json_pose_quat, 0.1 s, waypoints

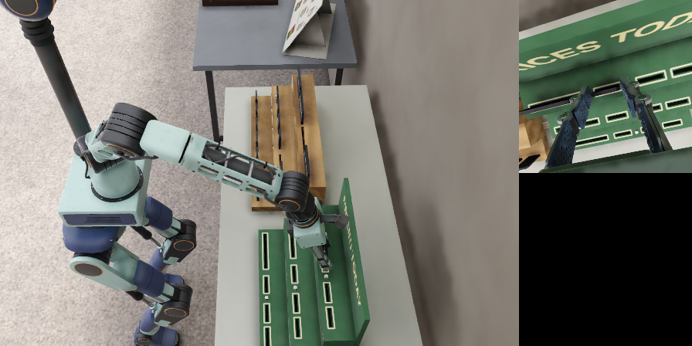R 604 -265 213, 33 0 -94, 0 -100 0, 50. Base. Camera 447 -860 1310, 0 61 -79, 100 -1 -1
{"arm": {"position": [0.604, -0.265, 0.213], "rotation": [0.000, -0.986, -0.002, -0.169], "gripper": 0.050}, "base": [0.000, 0.000, 0.000]}

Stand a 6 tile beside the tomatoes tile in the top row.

{"arm": {"position": [0.604, -0.265, 0.214], "rotation": [0.000, -0.985, 0.001, -0.172]}}
